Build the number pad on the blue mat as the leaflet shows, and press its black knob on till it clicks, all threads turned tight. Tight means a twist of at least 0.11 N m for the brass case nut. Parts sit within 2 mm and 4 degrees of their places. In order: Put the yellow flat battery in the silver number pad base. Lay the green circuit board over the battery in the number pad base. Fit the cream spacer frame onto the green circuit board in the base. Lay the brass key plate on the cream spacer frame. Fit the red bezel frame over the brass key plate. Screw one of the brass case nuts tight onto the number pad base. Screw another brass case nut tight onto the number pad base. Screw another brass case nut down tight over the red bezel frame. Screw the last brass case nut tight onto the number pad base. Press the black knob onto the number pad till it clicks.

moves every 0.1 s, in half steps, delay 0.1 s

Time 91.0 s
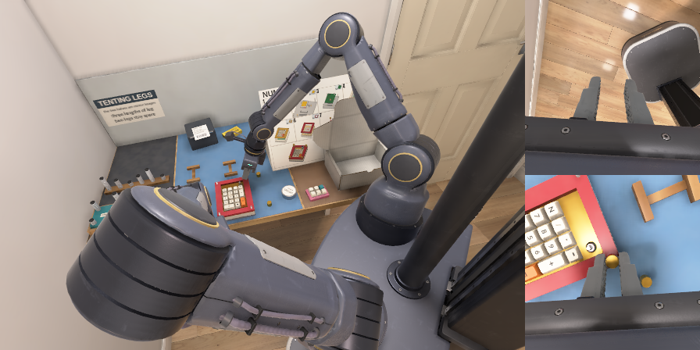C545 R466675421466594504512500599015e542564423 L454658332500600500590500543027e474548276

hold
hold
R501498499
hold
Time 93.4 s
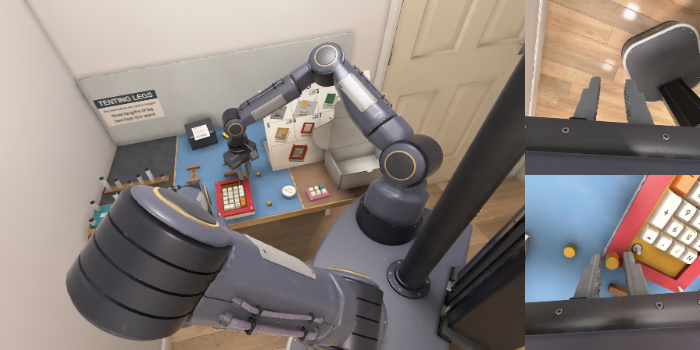C545 R466675421500600500434500425025e537586435 L454658332500600500590500543027e474548276

R503498500500398500483
R503500500500434500500
R501500499500472500500
hold
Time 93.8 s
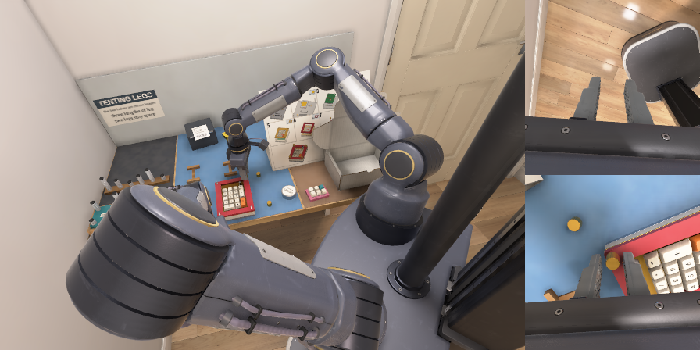C545 R466675421501600500487500401025e538589438 L454658332500600500590500543027e474548276

hold
hold
R501498499500508500500
R501498499500548500500
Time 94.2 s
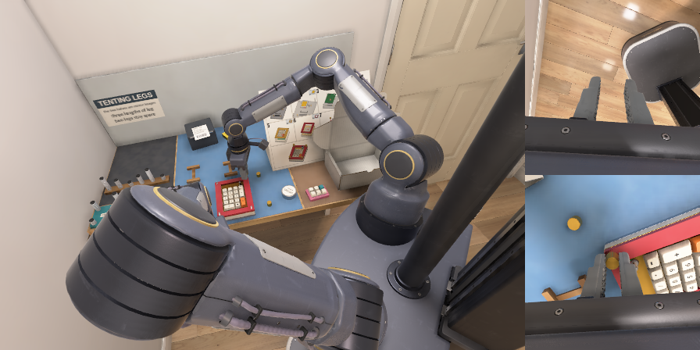C545 R466675421500600500487500401015e538590438 L454658332500600500590500543027e474548276

R501498499500594500500
R501498499500618500500e495482488
R501498499500624500500
R501498499500624500500
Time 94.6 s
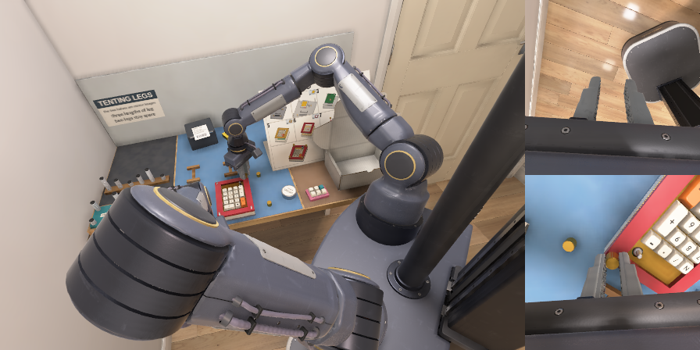C545 R466675421500600500430500429015e537587436 L454659332500600500590500543027e474548276

R501498499500624500500
R501498499500624500500e494480484
R501498499501626501500
R500498497500624500500
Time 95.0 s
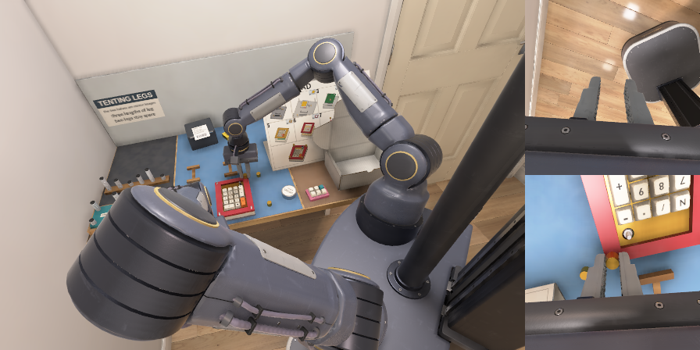C545 R467675421500600499400500509015e536582433 L454659332500600500590500543027e474548276

R500498497500622500500
R500498497500624500500e490482480
R499498499500626500500
R499498499500626500500
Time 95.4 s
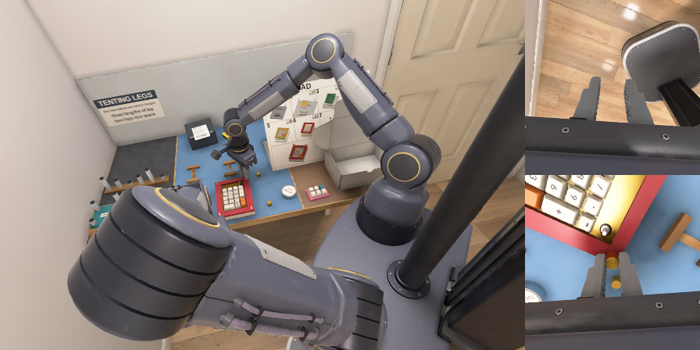C545 R467675421500600500443500582015e534577428 L454658332500600500590500543027e474549276

R499498499500626500500
R499498499501626501500
R499498499501626501500e487482474
R500498500500622500500
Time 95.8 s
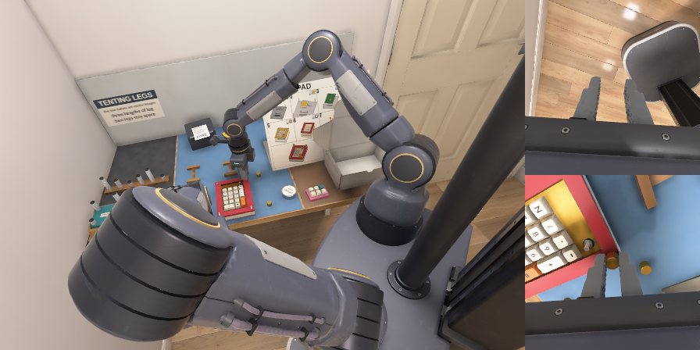C545 R467675421500600500528500596015e531572423 L454658332500600500590500543027e474549276

R500498500500624500500
R500498500501624501500
R500498500501626501500
R500498500500622500500
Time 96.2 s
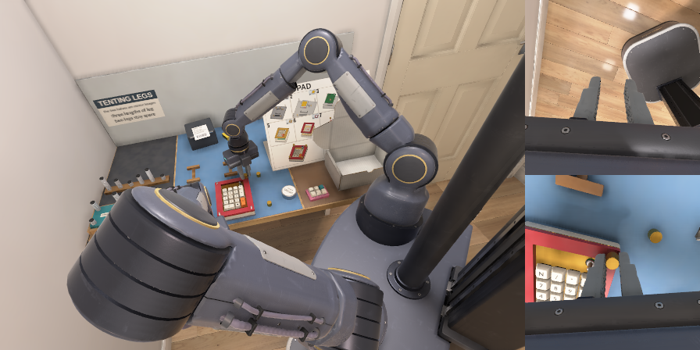C545 R467675420500600500592500540015e529569417 L454658332500600500590500543027e474549276

R500498500500624500500
R500498500500624500500e483490470
R501498501501624499500
R501498501501624499500
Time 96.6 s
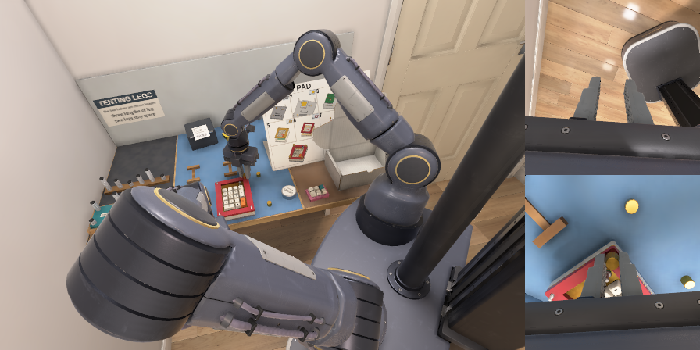C545 R466675420500600500594500465015e525566410 L454658332500600500590500543027e474549276

R501498501501626499500
R501498501501626501500
R503498500501624501500
R503500500501624499500e467500435
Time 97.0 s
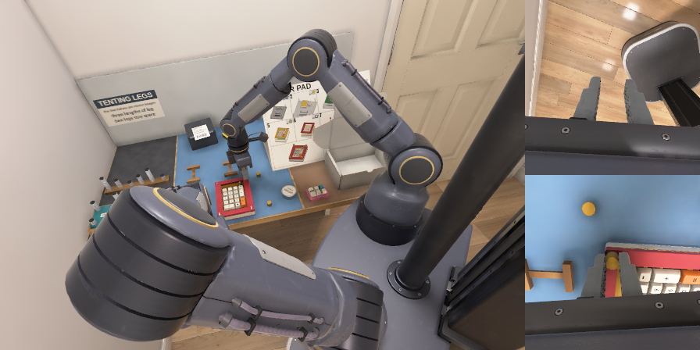C545 R466675421500600500522500403015e521564402 L454659332500600500590500543027e474548276

R503498500501616499510e456508410
R501498499501576499500
Re484506468
hold
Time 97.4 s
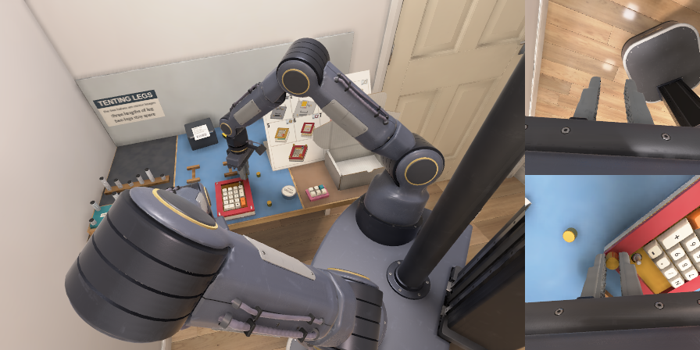C545 R466675421500600500457500410020e515565388 L454659331500600500590500543027e474549276

hold
hold
hold
R503498500500450500500e500502500
R503498500500402500500
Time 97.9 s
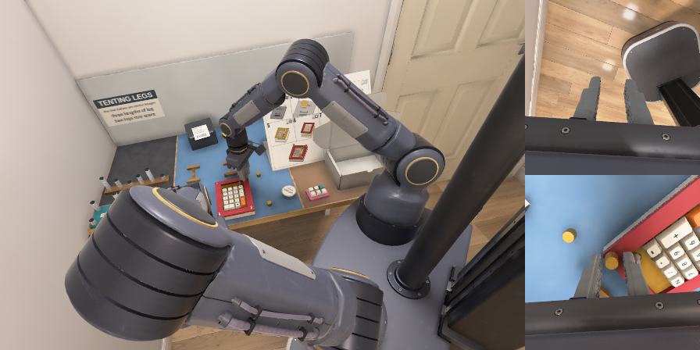C545 R466675421501600500458500409025e515565387 L454659332500600500590500543027e474548276

R503498500499378501500
R503498500499374501500
R503500500500372500500
R503498500500374500500
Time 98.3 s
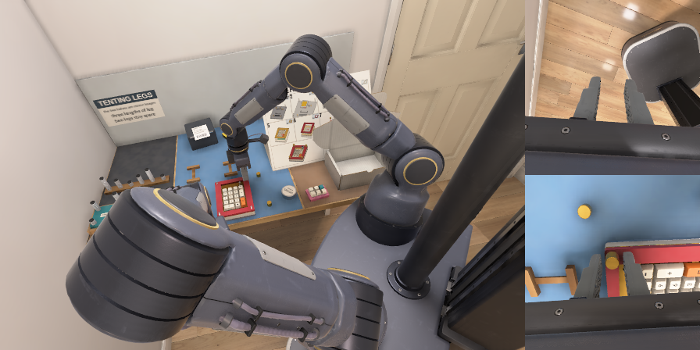C545 R466675421500600500533500406025e517564392 L454658332500600500590500543027e474548276

R503498500500372500500
R503498500500376500500
R501500499500374500500
R501498499500374500500
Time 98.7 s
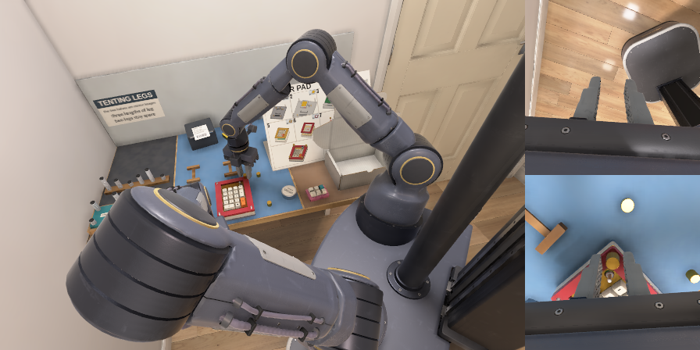C545 R466675421500600501594500466025e521564400 L454658332500600500590500543027e474548276

R501498499500372500500
R503498500500374500500
R503500500499372499500
R501498499499374499500
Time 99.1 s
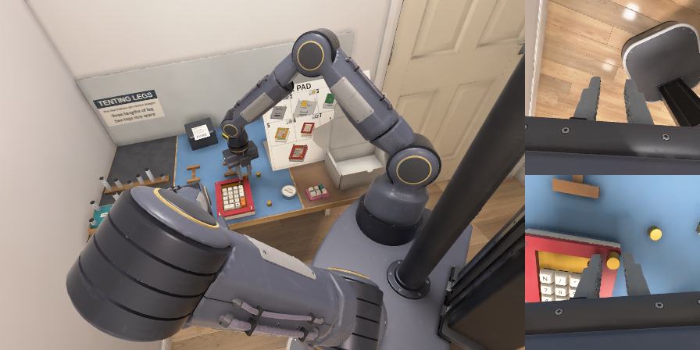C545 R466675421500600501585500553025e525565408 L454658332500600500590500543027e474548276

R501498499500376500500
R501498499499376501500
R503500500500374500500
R503500500500374500500e515524540
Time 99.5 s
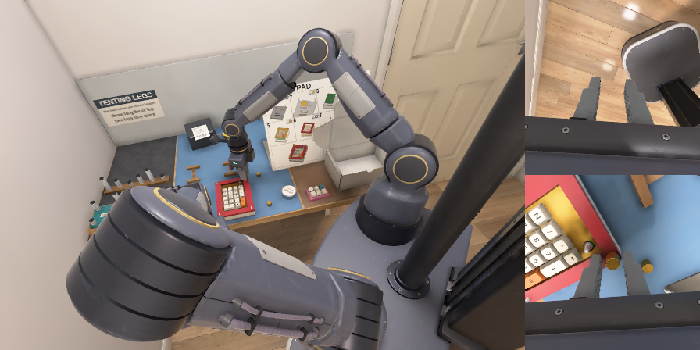C545 R466675421500600500513500599025e528568415 L454658332500600500590500543027e474548276

R501500499500372500500
R501498499500376500500
R501498499500374500500
R501498499500372500500
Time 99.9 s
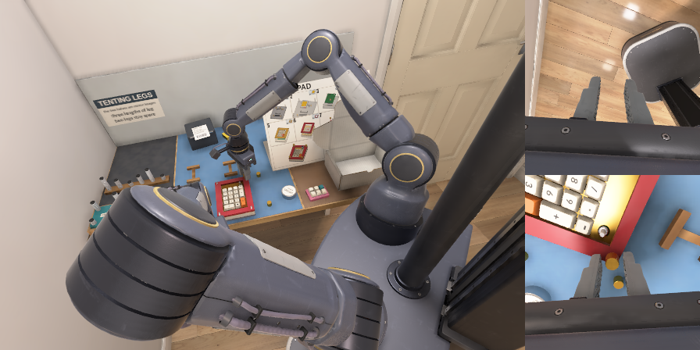C545 R466675421500600500439500579025e531572423 L454658332500600500590500543027e474548276

R501500499500374500500
R501498499500382500483
R503498500500422500500
hold
